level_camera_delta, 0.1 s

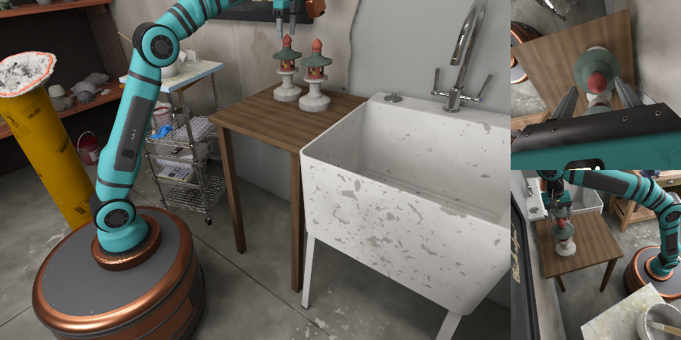R 106 226 1262, -4 100 3, 69 0 73, 67. Camera 1326, -4 57 82, 100 7 0

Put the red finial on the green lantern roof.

R478467484500500500522
